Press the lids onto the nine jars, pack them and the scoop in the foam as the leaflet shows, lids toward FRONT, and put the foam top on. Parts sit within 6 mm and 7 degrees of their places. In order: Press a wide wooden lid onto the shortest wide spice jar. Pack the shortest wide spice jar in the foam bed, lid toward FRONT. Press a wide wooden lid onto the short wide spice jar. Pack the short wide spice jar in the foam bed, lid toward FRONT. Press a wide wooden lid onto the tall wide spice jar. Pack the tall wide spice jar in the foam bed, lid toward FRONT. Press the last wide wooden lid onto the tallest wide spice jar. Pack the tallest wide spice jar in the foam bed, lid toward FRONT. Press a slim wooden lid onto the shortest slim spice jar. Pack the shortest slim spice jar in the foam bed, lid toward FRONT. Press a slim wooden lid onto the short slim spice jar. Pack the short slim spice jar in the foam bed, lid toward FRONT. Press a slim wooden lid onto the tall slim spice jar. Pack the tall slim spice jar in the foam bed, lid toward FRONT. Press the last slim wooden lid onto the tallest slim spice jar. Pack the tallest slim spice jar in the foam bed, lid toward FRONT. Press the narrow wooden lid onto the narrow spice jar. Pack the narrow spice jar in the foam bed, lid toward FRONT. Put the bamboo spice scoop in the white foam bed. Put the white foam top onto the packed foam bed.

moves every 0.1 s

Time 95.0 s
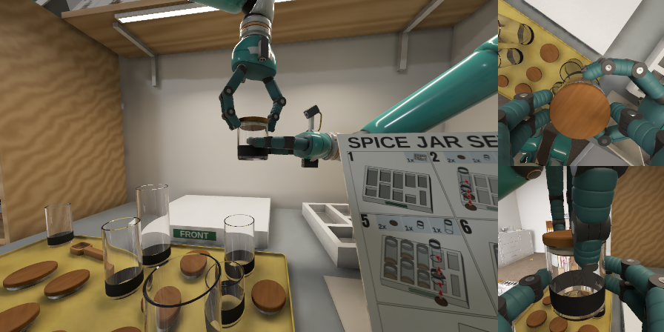C504 R502493335401498486486498599052t500461645i512530646m488530646e603453298 L501483333498600499592503538061t500539645i512461646m488461646e443437290

Li500497500m500497500
Lt500502501
Lt500495501i500504500m500504500
Lt500488500i500512500m500512500
Lt500488500i500512500m500512500
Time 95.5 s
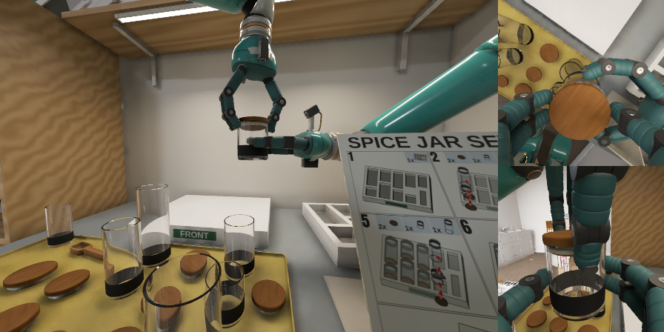C504 R502493335401498486486498599052t500461645i512530646m488530646e603453298 L501483333498600499592503538055t500536646i512464647m488464647e443437290

Lt500496500i500503500m500503500
Lt500483496i500512498m500512498
Lt500467489i500523494m500524494
Lt500460483i500531490m500531490
Lt500462484
L500500500t500460483i500534489m500534489
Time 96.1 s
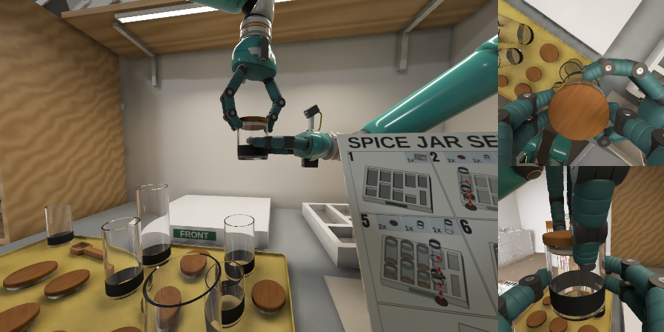C504 R502493335401498486486498599054t500460645i512530647m488530646e604453298 L501483333498600499592503539050t500533645i512466646m488465646e443437290

hold
Lt500461483
Rt500532491i500474492m500475493
Rt500511498i500491498m500491498
Rt500499500i500501500m500501500
Rt500498500i500502500m500502500
Rt500497500i500503500m500503500
Rt500497500i500504500m500504500
Rt500492500i500512500m500512500
Rt500495500
Rt500499500i500508500
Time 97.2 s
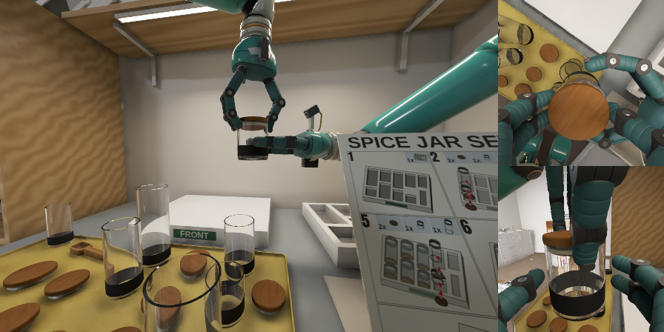C504 R502493335401498486486498599073t500452645i512542647m488542647e603453298 L501484333498600499592503538050t500533645i512466646m488465646e443438290

Rt500503500
R502500500
R511500501
R521501503
R525501503
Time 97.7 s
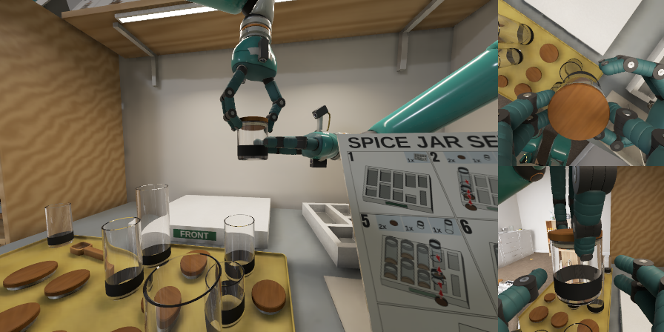C504 R507493336401498486486498599072t500455645i512544647m488544646e606453296 L501483333498600499592503538050t500533645i512466646m488465646e443438290

R523501503
R514500502
L498500500
R500500500 L487501500500502500500
L473502500500504500500
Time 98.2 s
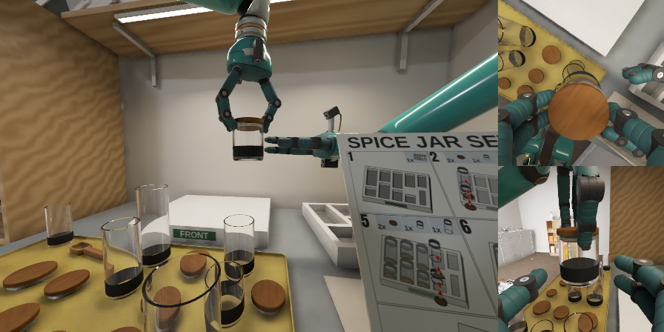C504 R513493337401498486486498599072t500455645i512544647m488544646e608453294 L497484333497600499593503536050t500533645i512466646m488465646e441438290

L457504500500505500500
L446506500500507500500
L441506500499508500500
L440506500499508500500
L439506500500509500500e452505483
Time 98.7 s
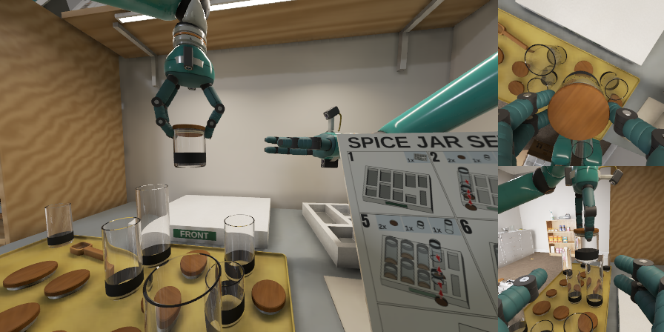C504 R513493337401498486486498599072t500455645i512544647m488544646e608453294 L466487333498600499597502523050t500533645i512466646m488465646e415441286

L439506500500509500500e455505480
L439506500500508500500e460506480
L440508500500508500500e463508479
L443513500500508500500e467509479
L445523500500508501500e470513480
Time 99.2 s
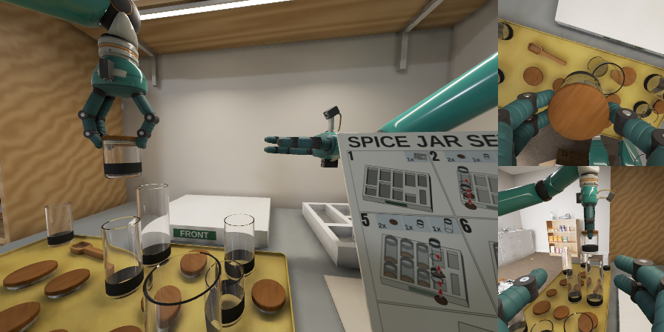C504 R513493337401498486486499599072t500455645i512544647m488544646e608453294 L433493333498600500600502507050t500533645i512466646m488465646e393444274

L448529501500507501500e473516481
L451535500500507500500e476516482
L452538500500507500500e478515481
L451537500500507500500
L451537500500506500500
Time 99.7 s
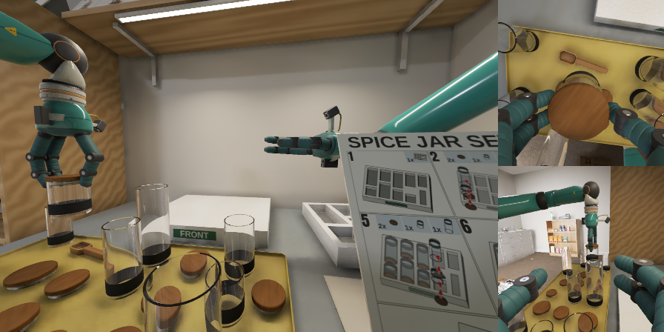C504 R513493337401498486486498599072t500455645i512544647m488544646e608453294 L406513332498600499600502494050t500533645i512466646m488465646e380453264

L452537500500506500500
L453536500500507500500
L456535500501506501500
L469532500501504501500
L484527500500503500500
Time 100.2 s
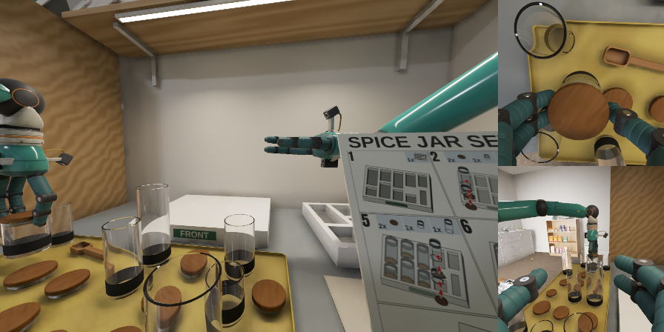C504 R513493337401498486486498599072t500455645i512544647m488544646e608453294 L384532332498600500599502484050t500533645i512466646m488465646e375462259

L494520501
L499514501
L501507500
hold
hold
L500499500
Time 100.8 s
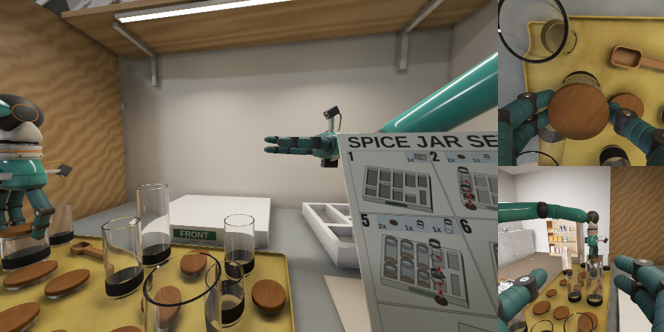C504 R513493337401498486486498599072t500455645i512544647m488544646e608453294 L383538332498600500599502483051t500533645i512466646m488465646e375465260

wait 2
Lt500479494i500518496m500518496
Lt500499500i500501500m500501500
Lt500501500i500499500m500499500
Lt500502500i500497500m500497500
Lt500503500i500497500m500497500
Lt500507500i500493500m500494500
Lt500508500i500495500
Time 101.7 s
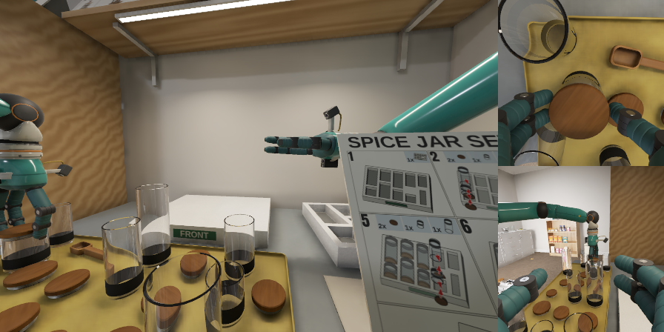C504 R513493337401498486486498599072t500455645i512544647m488544646e608453294 L384537332498600500599502483060t500538645i512461647m488461647e375465260

Lt500505500m500497500
hold
hold
L500497500
L500491500
L500486500
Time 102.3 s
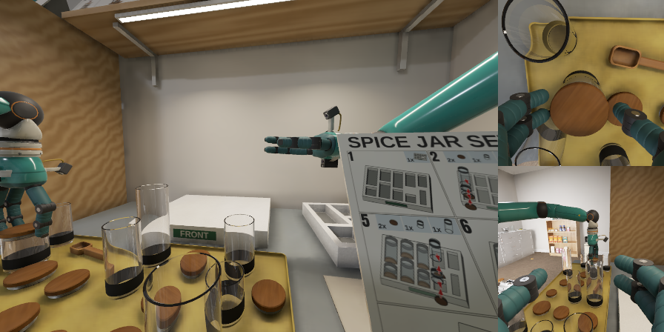C504 R513493337401498486486498599072t500455645i512544647m488544646e608453294 L383536332498600500599502483068t500543645i512458647m488458647e374464259

L500486500
L500490500
hold
L500499500
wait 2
Lt500491500i500508500m500508500
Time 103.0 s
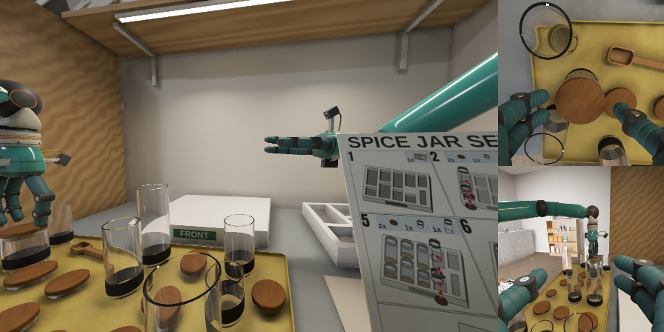C504 R513493337401498486486498599072t500455645i512544647m488544646e608453294 L383531332498600500599502483068t500543645i512458647m488458647e374462259

Lt500488500i500512500m500512500
Lt500488500i500512500m500512500
Lt500488500i500512500m500512500
hold
Lt500490498i500508498m500508498
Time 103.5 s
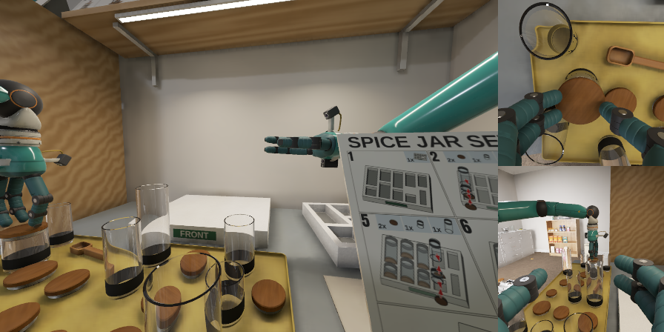C504 R513493337401498486486498599072t500455645i512544647m488544646e608453294 L383531332498600500599502483037t500527645i512473647m488473647e374462259

Lt500498500i500503500m500503500
Lt500494499i500505499m500506499
Lt500481493i500516496m500516496
Lt500497500i500502500m500502500
Lt500486495i500512497m500511497
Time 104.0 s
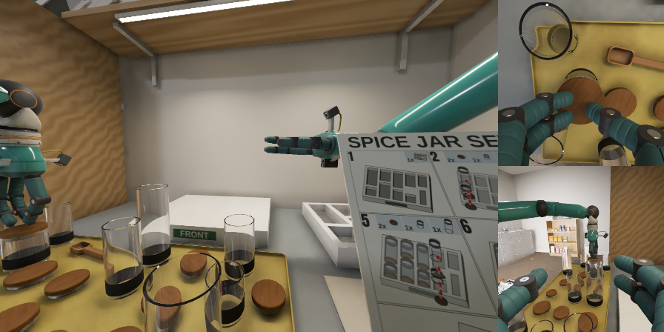C504 R513493337401498486486498599072t500455645i512544647m488544646e608453294 L383531332498600500599502483012t500513642i512484644m488485644e374462259

Lt500510504i500494502m500493502
L500501499i500495502
L500502499
L500505499
L501508499m500499501e500499499
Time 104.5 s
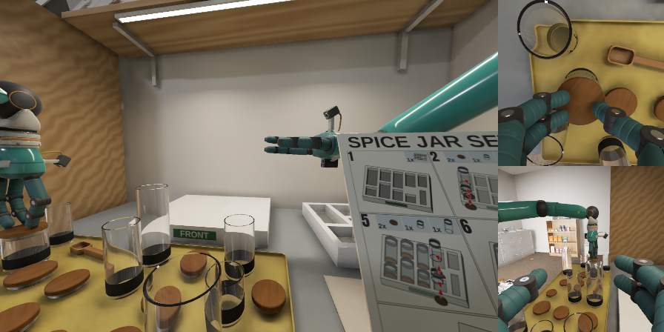C504 R513493337401498486486498599072t500455645i512544647m488544646e608453294 L383532332498600500599502483024t500521645i512480646m488479646e374463259

L501509499i500499500
L500513500t500502501
L500515500
Lt500503502
L499502499
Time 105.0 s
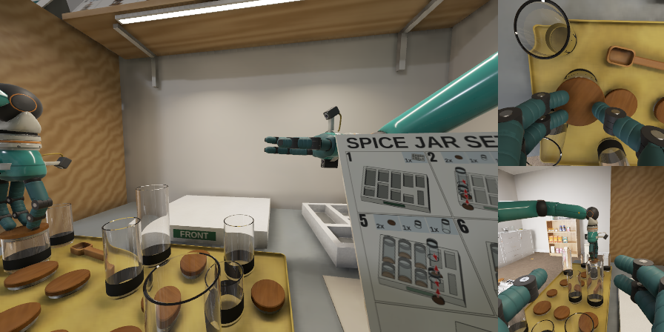C504 R513493337401498486486498599072t500455645i512544647m488544646e608453295 L384533332498600501599502483024t500520644i512479646m488479646e374462259

L499482499t500499500i500502500m500502500
L499462500t500494498i500506499m500506499
L500450500t500501500i500500501m500499500
L501461499t500502501i500498501
L500483500m500497501
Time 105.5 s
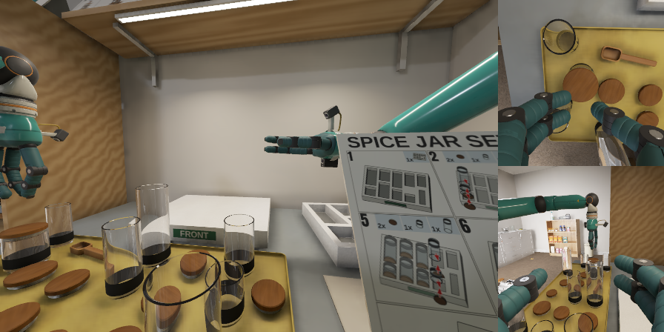C504 R513493337401498486486498599072t500455645i512544647m488544646e608453294 L384515332498600500599502483023t500520645i512481647m488480646e374456258

Li500498500
hold
hold
Rt500492500i500508500m500508500 L501503500t500508500i500492500m500492500
Rt500484500i500517500m500517500 L501506500t500516500i500484500m500484500
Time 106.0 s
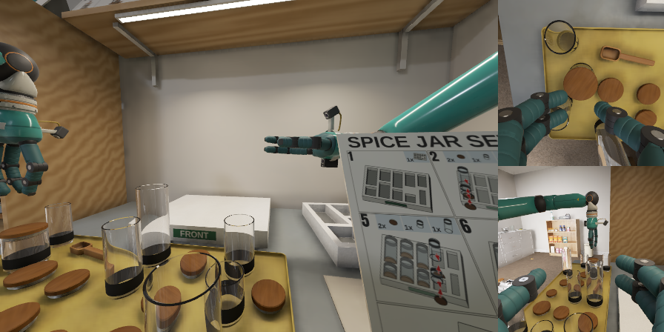C504 R513493337401498486486498599079t500451645i512547647m488547647e608453294 L384515332498600500599502483032t500525646i512476647m488476647e375456258

Rt500480501i500523500m500523500 L500509500t500520500i500480500m500480500
Rt500486501 L500510500
Rt500490500 L500512500
L500514501
L501515501501500500500
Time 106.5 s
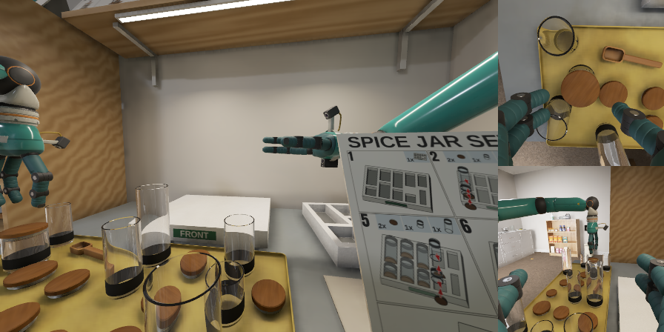C504 R513493337401498486486498599118t500432646i512567647m488567647e608453294 L384521332498600500599502483067t500542646i512458647m488459647e374458258

L500515500
L500514500
L500514500
L500513500
L500511500e501500502
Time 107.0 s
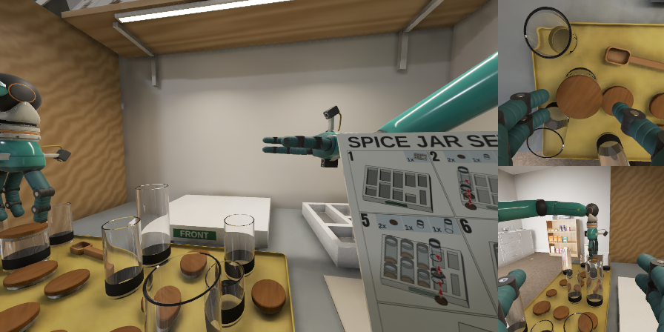C504 R513493337401498486486498599120t500431646i512568647m488568647e608453294 L384529332498600500599502483067t500543646i512458647m488458647e374461258

L500508500
L500506500
L500508500
L500509500
L500510500
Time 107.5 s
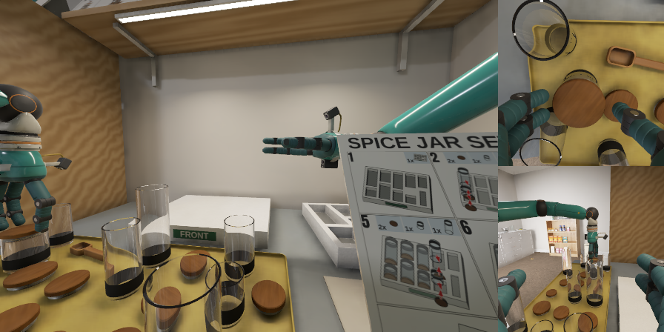C504 R513493337401498486486498599120t500431646i512568647m488568647e608453294 L384534332498600501599502483067t500543646i512458647m488458647e374462259

L500509500
hold
L500501500
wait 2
L500501500t500492500i500508500m500508500
Lt500488500i500512500m500512500
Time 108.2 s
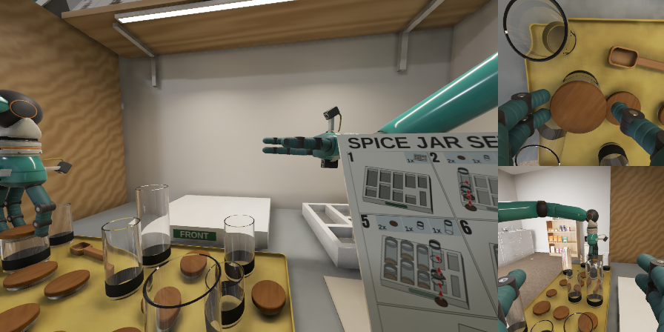C504 R513493337401498486486498599120t500431646i512568647m488568647e608453294 L384536332498600501599502483061t500539646i512461647m488461647e374463259

L500501501t500488500i500512500m500512500
Lt500498499i500501499m500502499
Lt500483495i500511497m500512497
L500498500t500468488i500523493m500524493
L500486500t500461484i500530491m500530491
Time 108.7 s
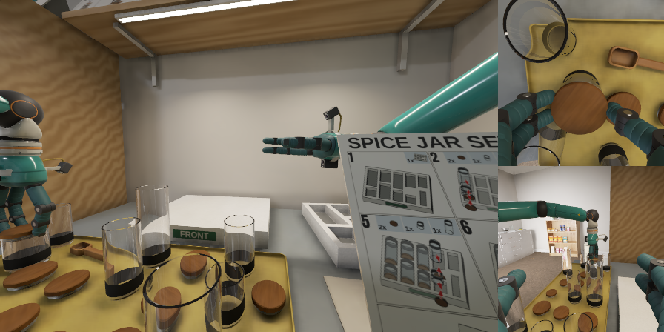C504 R513493337401498486486498599120t500431646i512568647m488568647e608453294 L384535332498600500599502483052t500534645i512465646m488465646e375463259

L503472500t500463485m500530491
L518463500t500461483i500533490m500534489
L535460500t500461484
L546459500
L550461500
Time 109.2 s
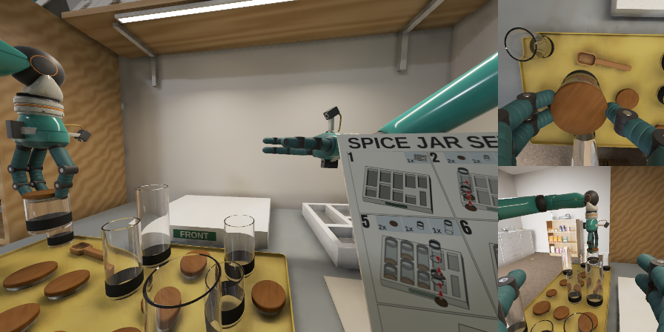C504 R513493337401498486486498599120t500431646i512568647m488568647e608453294 L400515332498600501599502483051t500533645i512465646m488465646e376456260

L551461500
L550462500e519482516
Re499498500 L550462500
L550462500
L552464501500500500500
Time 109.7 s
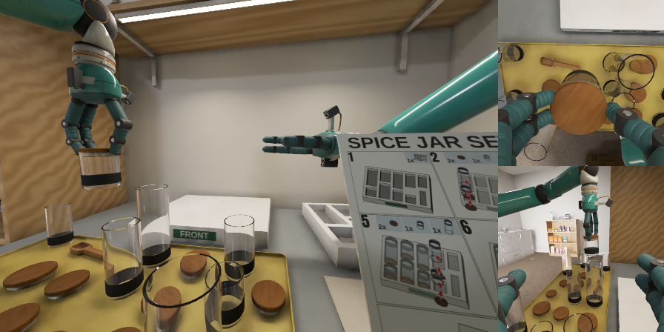C504 R513493337401498486486498599120t500431646i512568647m488568647e608452294 L428494333498600501599502483051t500533645i512465646m488465646e387446270

L554472500
L558480500
L561490500
L563495501
L563495501
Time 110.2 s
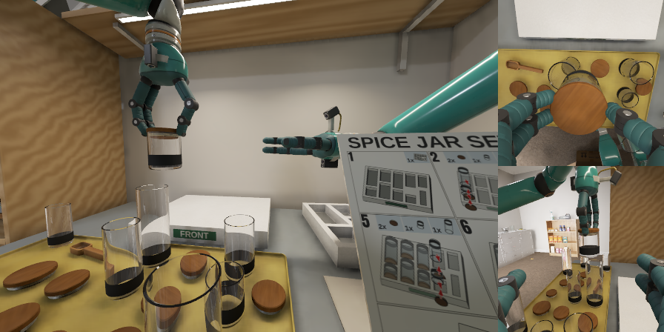C504 R513493337401498486486498599120t500431646i512568647m488568647e608452294 L461486333497600500599503483051t500533645i512465646m488465646e406442282

L563495500
L562495500e549492514
L561495501
L559495501
L547496500
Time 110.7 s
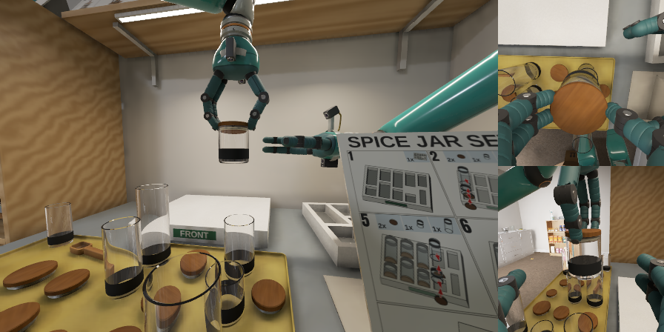C504 R513493337401498486486498599120t500431646i512568647m488568647e608452294 L494483334497600500599503483051t500533645i512465646m488465646e434438290

L533497500
L516498500
hold
hold
hold
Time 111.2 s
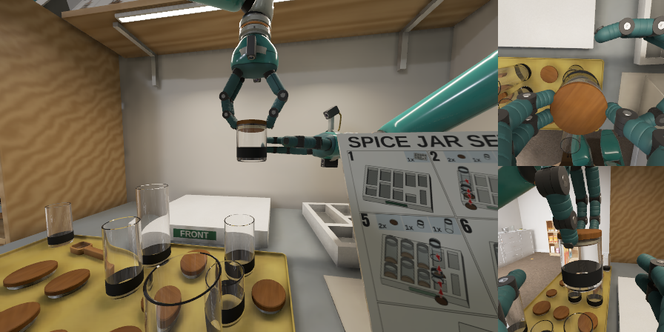C504 R513493337401498486486498599120t500431646i512568647m488568647e608452294 L500482334498600501599502483051t500533645i512465646m488465646e443438290

hold
R490499499501500499500t500509500i500492500m500492500
R479498498501500497500t500513500i500489500m500488500
R476498497i500489500m500488500 L500500500
R479500498t500507500i500489500m500489500
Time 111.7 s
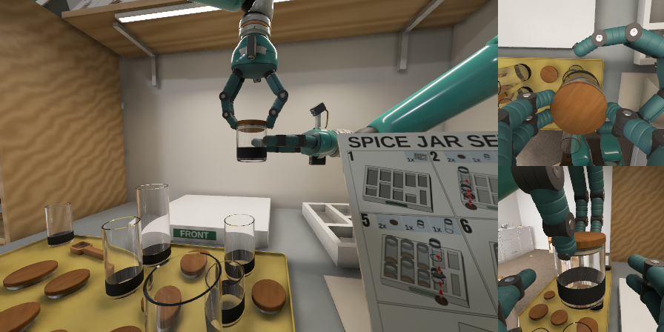C504 R505492336401500486486498599097t500443646i512557647m488556647e606451296 L500482334498600501599502483051t500533645i512465646m488465646e443438290

R488500499t500504500i500489500m500488500
Rt500504500i500489500m500488500
Rt500505500i500489500m500488500
Rt500507500i500489500m500488500
Rt500509500i500488500m500488500
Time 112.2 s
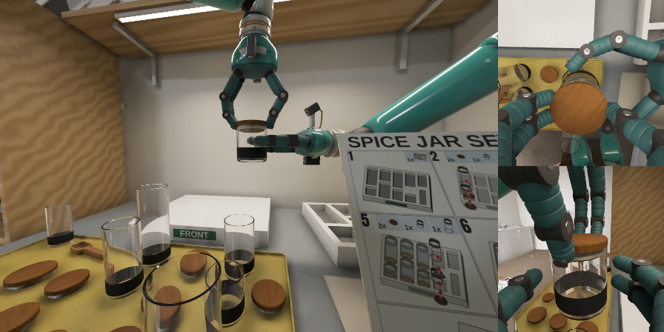C504 R503492336401500486486498599072t500450646i512540647m488539647e604452297 L501483334498600501599502483051t500533645i512465646m488465646e443438291

Rt500509500i500488500m500488500
Rt500509500i500488500m500494500
Rt500509500i500495500m500501500
Rt500511500i500500499m500502500
Rt500506499i500493498m500493499
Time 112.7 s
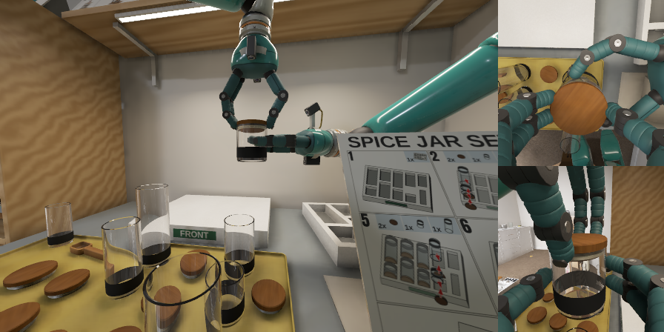C504 R503492336401500486486498599056t500461646i512533647m488534647e604452297 L501482334498600501599502483051t500533645i512466646m488465646e443438291

Rt500520495i500479494m500480495
Rt500534488i500467489m500468490
Rt500539485i500465488m500467489 Lt500470490i500525494m500526493
Rt500540484i500465487m500467488 Lt500489498i500509499m500509499
Lt500501500i500499500m500499500
Lt500502500i500498500m500498500
R500500499 Lt500503500i500497500m500497500
Lt500503500i500496500m500496500
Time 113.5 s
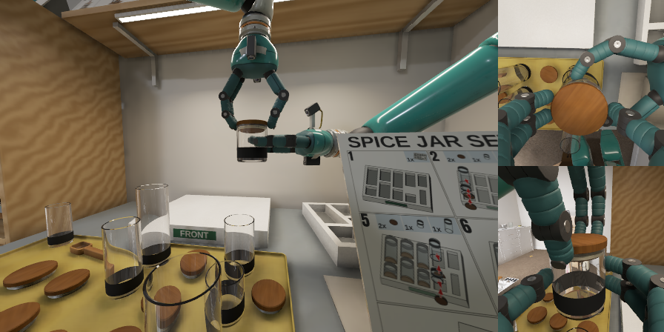C504 R503492335401500486486498599051t500463645i512531646m488531646e604452297 L500482334498600501599502483058t500537645i512463646m488462647e443438290

R500500500 Lt500509500i500492500m500492500
Li500494500m500494500
Lm500497500
Lt500502501
L500498500
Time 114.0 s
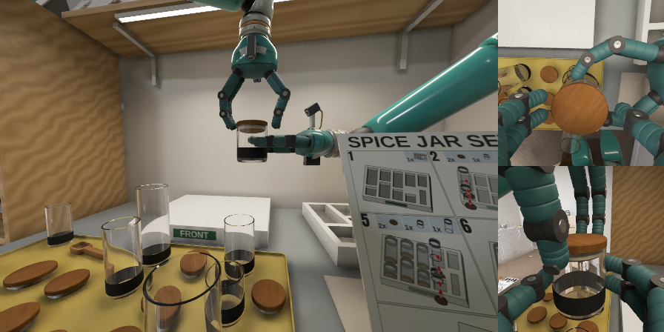C504 R503492335401500486486498599051t500463645i512531646m488531646e604452297 L500482334498600501599502483072t500545645i512457646m488456647e443438290

L500488500
L498477499500498500500
L488470498500491500500
R502500500501500500500 L475470499500482500500
R509501502503498497500 L460481498500471500500
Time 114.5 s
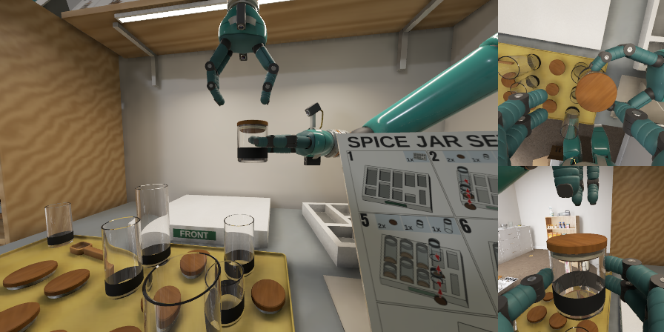C504 R503492335401500486486497599051t500463645i512531646m488531646e604452297 L495470334498600501600502497072t500545646i512456646m488456647e441432288

R520503505505495494500 L450497497500464500500
R533505508509492491500 L456519498500469500500
R543508510513489488500e499490497 L469539499499478500500e464512498
R549512510516485485500e497493500 L481552500499485500500
R547515510519483482500e496497502 L488556500500491500500
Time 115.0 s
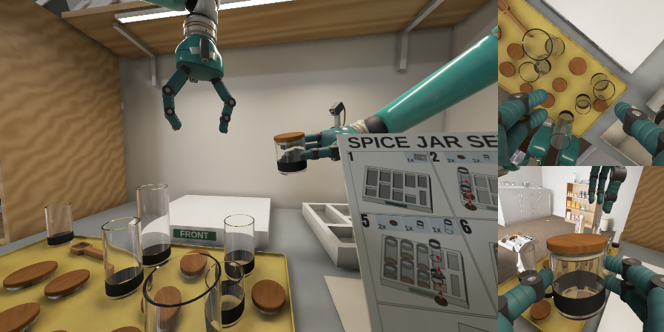C504 R525498340409528470463480591051t500463645i512531646m488531646e605448295 L475487332498600499588502547072t500545646i512456646m488456647e420436286

R542518510521482480500e491495505 L491557499500494500500
R535518508522481480500e491495505 L493552499500495500500
R530520506522480479500e492495504 L494541500500496500500
R526522505522481479500e492490502 L496529500
R522520505522481479500e493488501 L498514500500499500500
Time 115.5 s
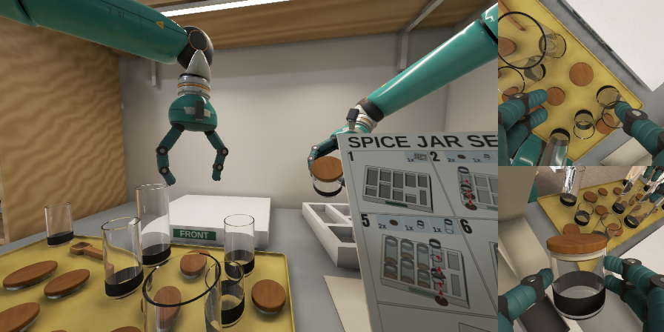C504 R544510344442573464426470560051t500463645i512531646m488531646e601445297 L471510332497600499585503553072t500545646i512456646m488456647e413447288

R519521503522481479500e498490498
R517522502522481479500e500488495
R517522502522481479500e502489494
R516523502521481480500e502492495
R515522502520482481500e503494495
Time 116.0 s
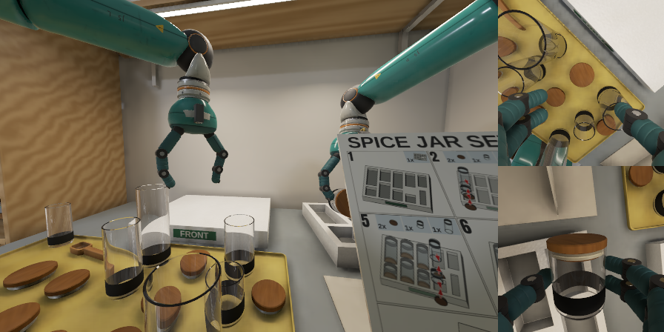C504 R554523346486598486403488519051t500463645i512531646m488531646e601439295 L471510332497600499584503553072t500545646i512456646m488456647e413448288

R512517501516486485500e504498496 L500500500
R509512501511491489500e504500497
R505507501506495494500e501499499
hold
hold
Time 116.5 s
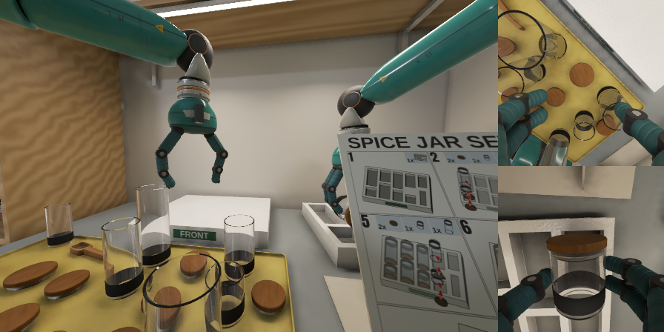C504 R558527347500600500400500506051t500463645i512531646m488531646e602439294 L471510332497600499584503553072t500545646i512456646m488456647e413448288

hold
R498504501508501499500 L500511500
R495508501514500499500e508500494 L500525500500500499500
R495510500510500500500e508505496 L500539500
R498511499e504509501 L500549500
